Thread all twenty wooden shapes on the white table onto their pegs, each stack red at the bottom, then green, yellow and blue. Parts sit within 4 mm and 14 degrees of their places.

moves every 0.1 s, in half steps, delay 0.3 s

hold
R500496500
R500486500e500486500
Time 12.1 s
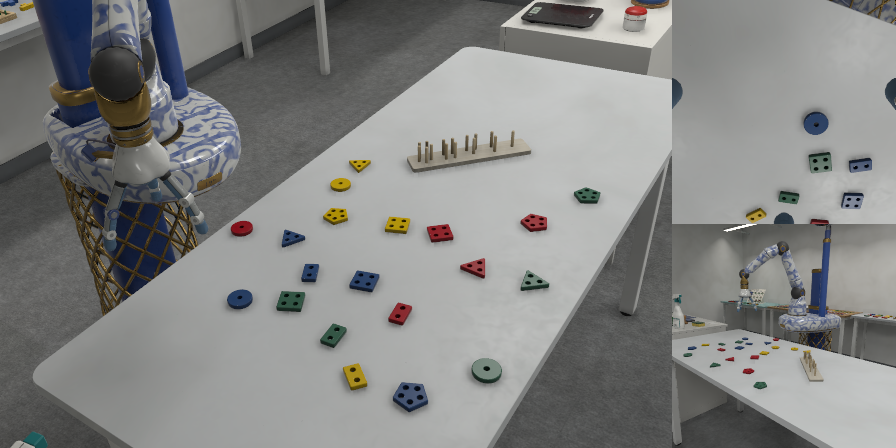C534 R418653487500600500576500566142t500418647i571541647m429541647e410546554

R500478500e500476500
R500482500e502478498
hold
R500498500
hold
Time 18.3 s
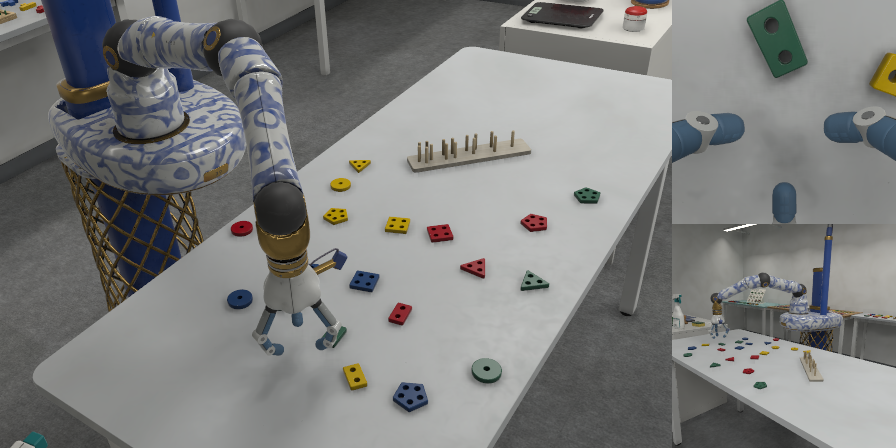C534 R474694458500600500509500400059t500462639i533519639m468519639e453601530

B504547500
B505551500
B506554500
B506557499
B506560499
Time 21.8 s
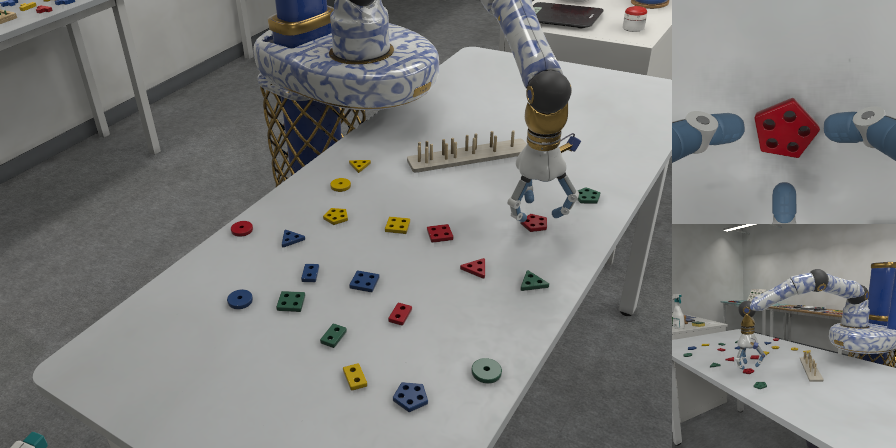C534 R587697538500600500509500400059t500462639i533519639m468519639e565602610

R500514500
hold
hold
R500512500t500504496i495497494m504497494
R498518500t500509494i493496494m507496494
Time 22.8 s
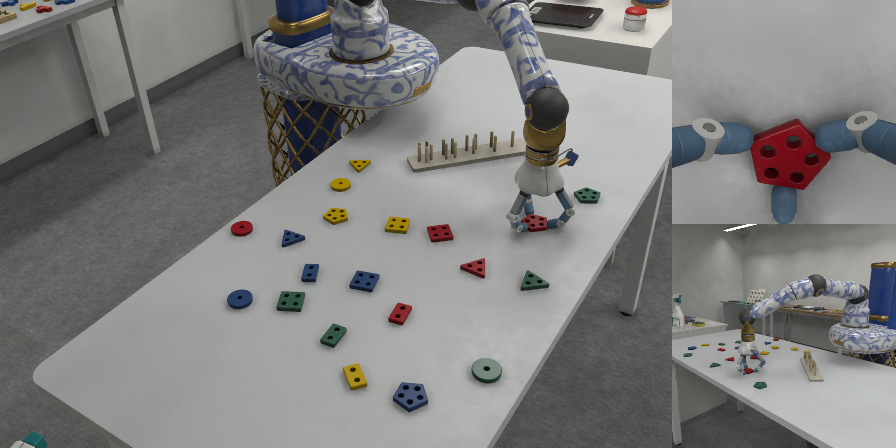C534 R586704538500600501509501400045t500470633i527515634m473515634e565608608

Rt500504501i489494495m511494495
hold
Ri491496496
R500506498m509496496
R500504498t500505500
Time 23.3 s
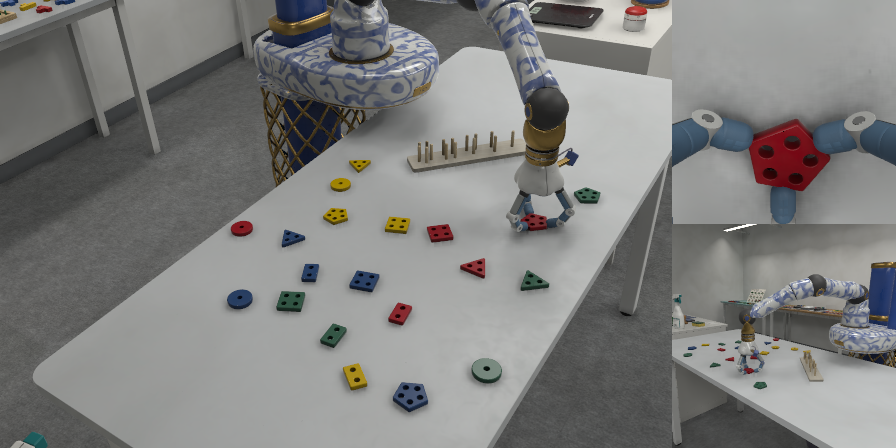C534 R586704539500600501509501400044t500469635i526514632m474514632e565608608

R500490498
R500472500
R493442511498502500500t500506499i491496497m509496497
R483426524498506500500t500506498
R470438546500512500500e514420547
R456464566500516500500e517426552
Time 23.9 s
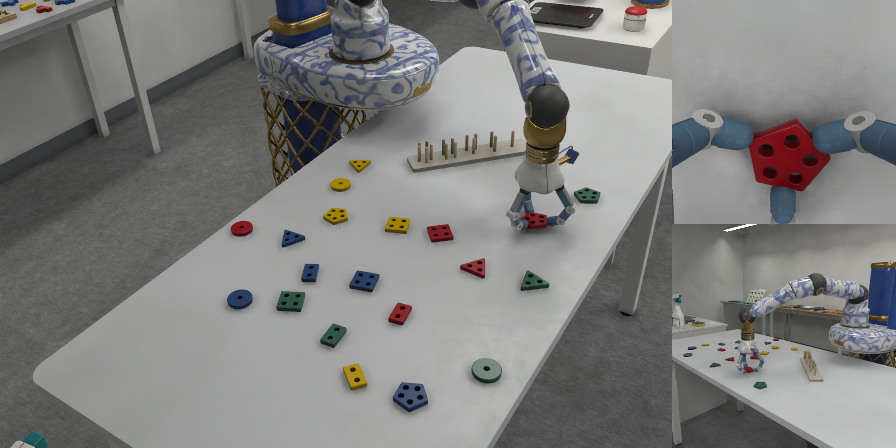C534 R586702538500600501509501400044t500469636i526514632m474514632e565605609

R448482581502518502500
R443492588502518502500
R439498588500520502500
R439500590500520502500
R441500590502520502500t500507497e493452543
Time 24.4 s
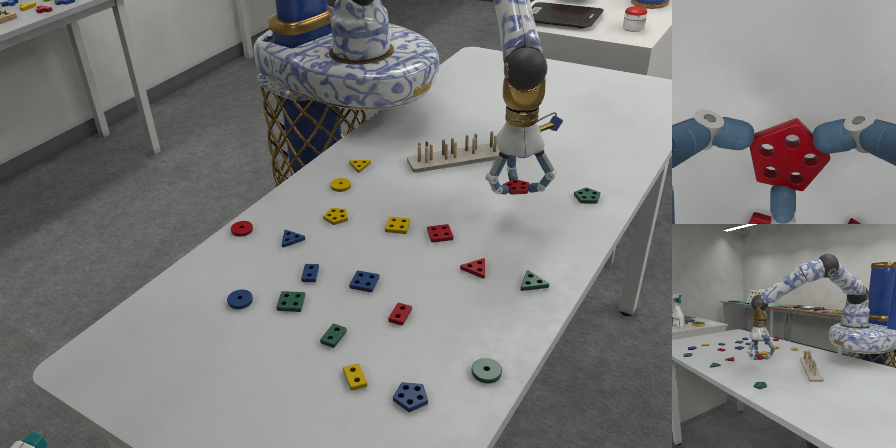C534 R577689551501600500498500400044t500470636i526514633m474514633e568585621

R441500588502520502500
R439498588502520502500
R439498588502520502500
R441498590502520502500
R441500588500520502500e477462527
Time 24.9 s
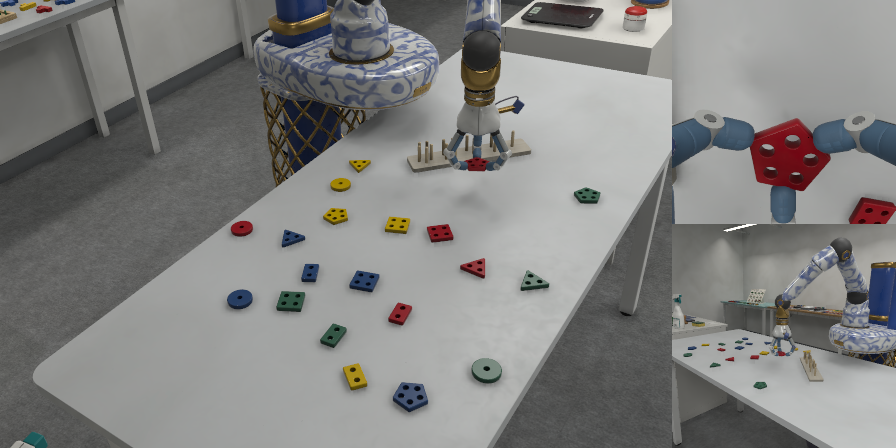C534 R562689574501600499480500402044t500470636i526514633m474514633e566570632

R444500584500520502500
R449500575502518502500
R462500553502512502500
R478500533502508502500
R490504515
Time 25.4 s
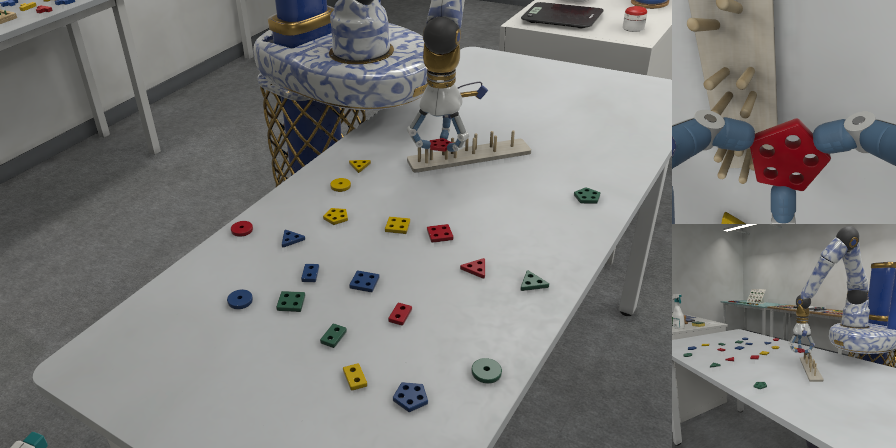C534 R547689595501600499464499407044t500470636i526514633m474514633e558558639

R497508504i492496497m509497497
hold
hold
hold
hold
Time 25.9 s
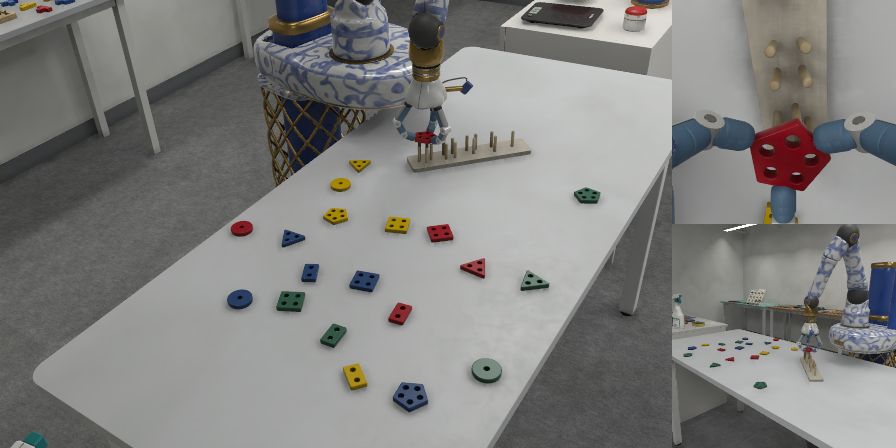C534 R540690605500600500456500410044t500470636i526514633m474515633e554555639

R498504498
R497506494500502500500
R497508494
R498510496i491496497m508495497
R498512500
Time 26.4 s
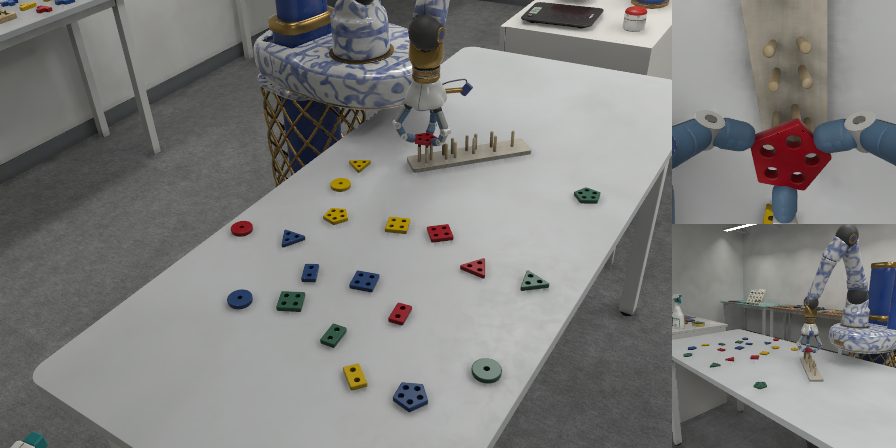C534 R540690605500600500456500410044t500470636i526515633m474515633e555555639

R500512500
R500510500
R500510500
R500510500
R500512500
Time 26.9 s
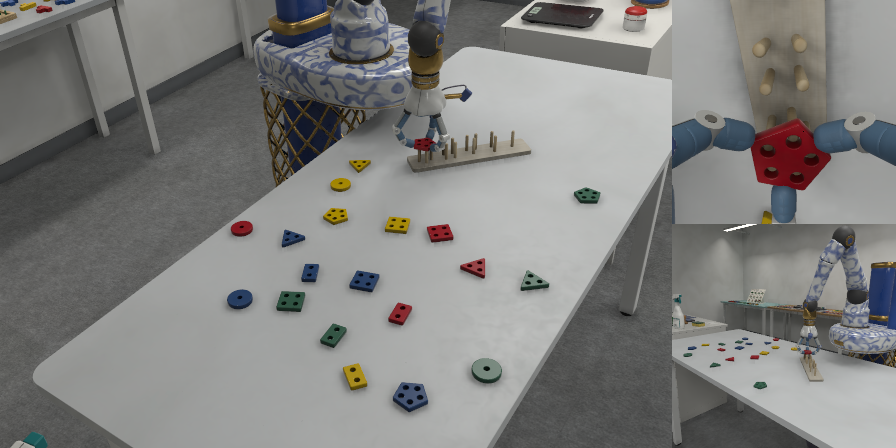C534 R540694604500600500455500411044t500470636i526515634m474515634e555557636

R500512502
R500512500
R500510500
R500510500
R500510500
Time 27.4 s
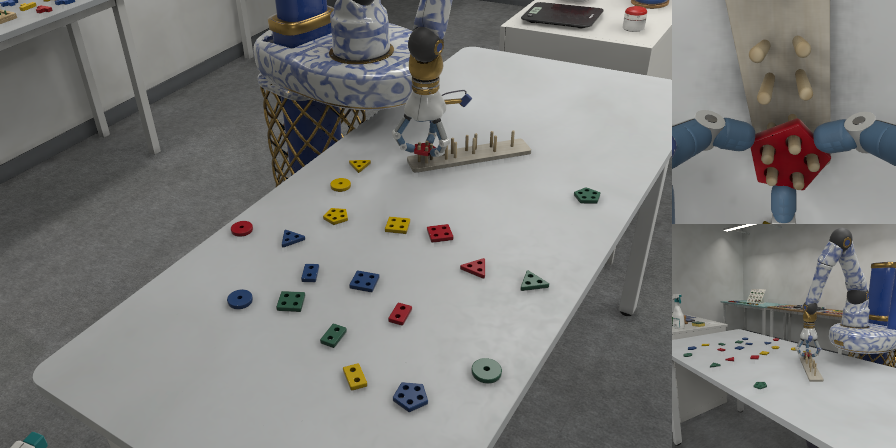C534 R540697604500600500455500411044t500470636i526515634m474515634e556559633

R500512500t500504497i494497498m506497498
R500512500t500501500i498499500m502499500
R500510500t500499500i501500500m499500500
R498506500t500499501i501501500m499501500
Rt500498499i501501499m498501499
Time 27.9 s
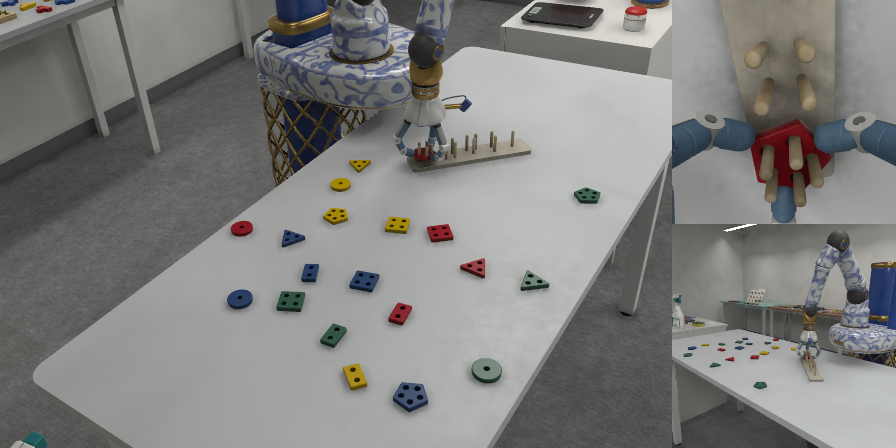C534 R540700604500600500455500411044t500470635i526515634m474515634e556562630

R500500500t500497500i502501500m498501500
Rt500495501i505503504m495503504
Ri504502504m498502503
R500498500t500498501i501501502
R500486500i499500500e502492516
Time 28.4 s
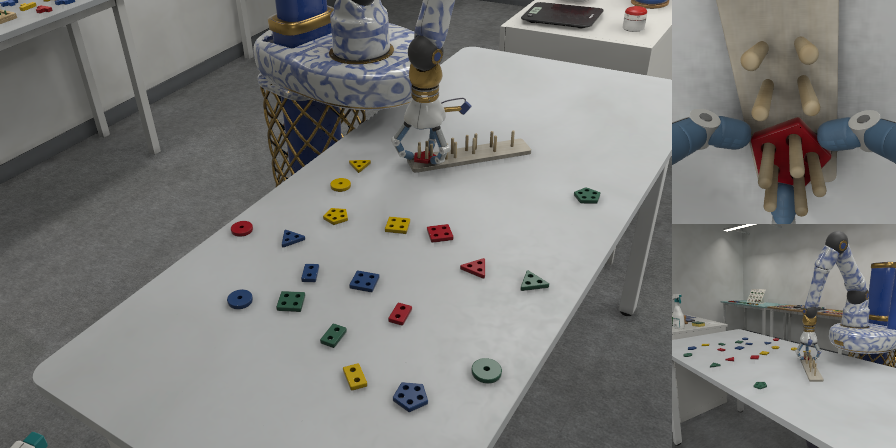C534 R539701604500600500455500411050t500467636i529516634m471516634e556563628

R500470500i500501501m499500501
R500450500t500498502i501501502m498501502
R500440498
R500456488500494500500t500499501i501500501
R501478474500488500500
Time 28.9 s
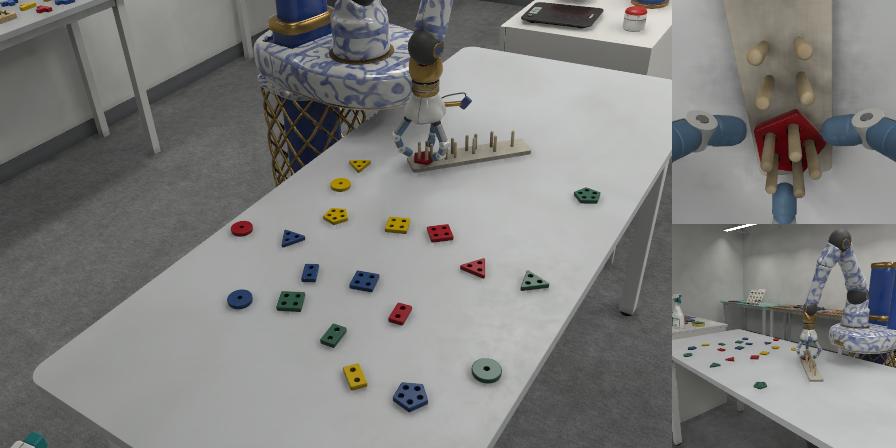C534 R540697604500600500455500411056t500464637i531518638m469518637e556561632

R499494448500480500500
R498500424500472500500
R496502406500468500500
R497500398500468500500
R497500396500470500500
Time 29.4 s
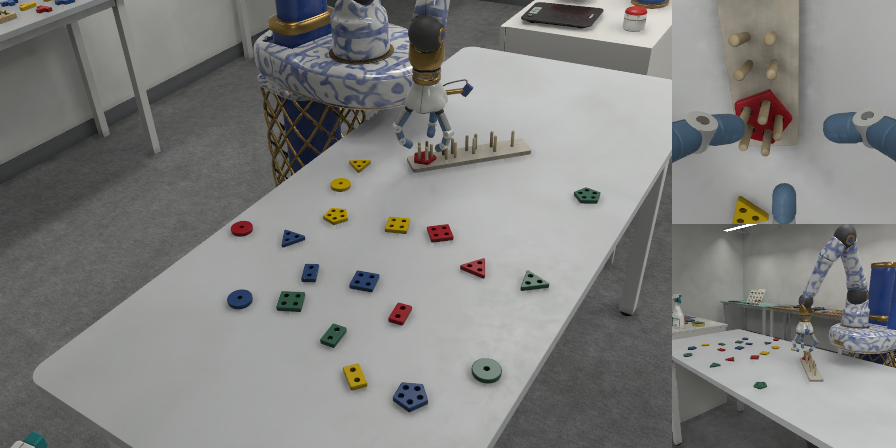C534 R540689597500600500465500406059t500463639i532519639m467519639e554556637

R499500393500470500500e503542447
R499500393498468498500e499544446
R499502393498468498500e491544445
R497502396498468498500
R497502394498468498500
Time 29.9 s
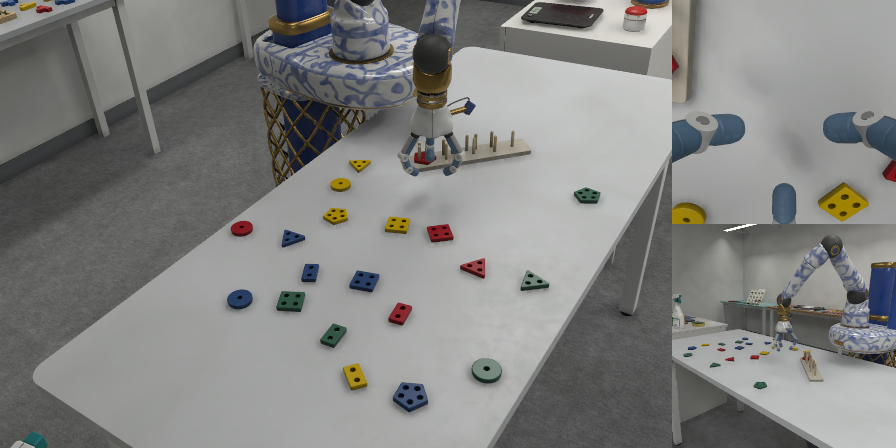C534 R539689569500600501494501400059t500463639i532519639m467519639e555566623

R497514400498470498500
R499528409498470500500
R499534432498474500500
R501530458498482498500
R502518482498490498500
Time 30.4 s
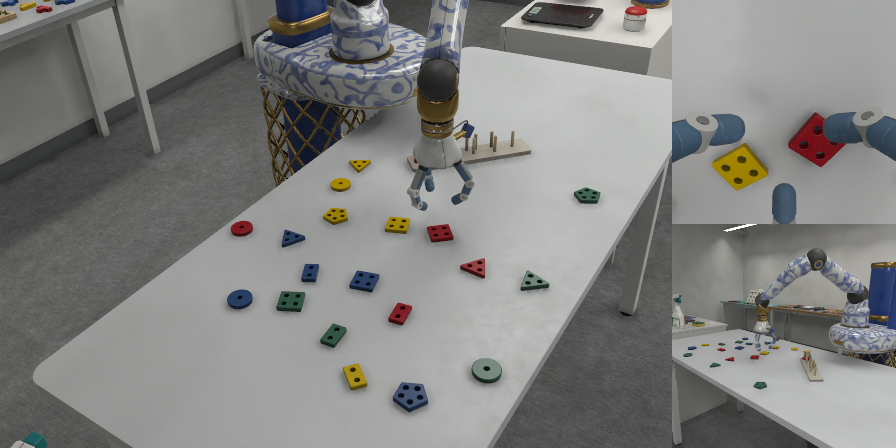C534 R539690544500600501520501402059t500463639i532519639m467519639e551579608

R501508494
hold
hold
R499506496
R499514492
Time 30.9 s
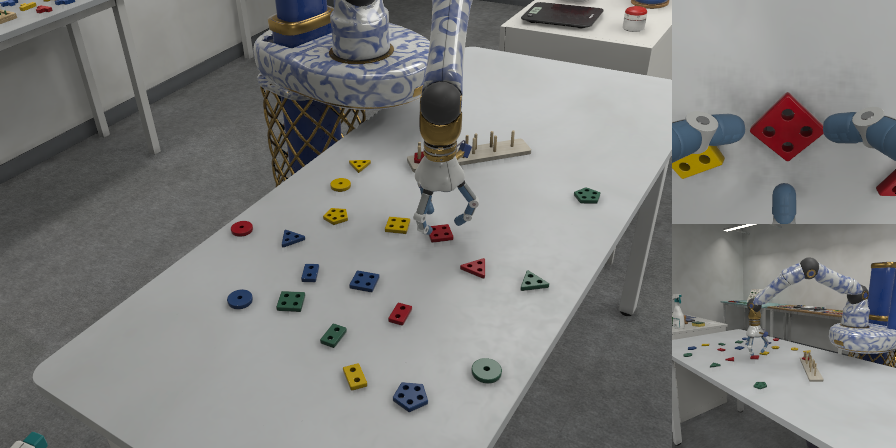C534 R539696534500600500535501406059t500463639i532519639m467519639e547588600

R499522492500498500500
R499524496
R498524498
R500520498t500502499i498499497m503498497
R500520500t500506494i496498494m505497494
